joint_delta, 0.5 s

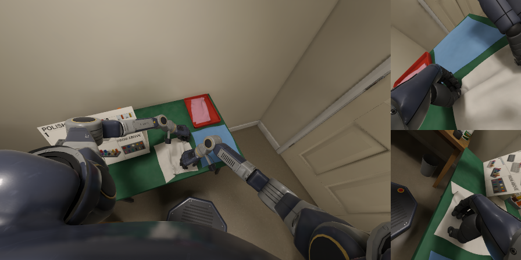R joints 6 29 -66 67 63 -66 -73, 335 96 24, -1 1 -100, -42 91 1, 27, tips 15 26 124, 21 67 125, 4 68 125, -13 69 122, -28 70 109. L joints 46 62 -118 63 -61 30 109, 498 173 16, 0 -1 -100, -43 90 -1, 0, tips 17 -45 121, 21 -59 125, 4 -55 124, -12 -53 122, -27 -54 109. Torso joints 686. Base. Head 12 56. Camera 103 16 755, 55 12 -83, 21 -98 0

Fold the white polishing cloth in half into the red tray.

R505498500502499497497511t500493500i499507500m500507500r500507500l500507500 L500499500499500500499500t501489496i499512496m501503499r500500500l500500500 B500500500
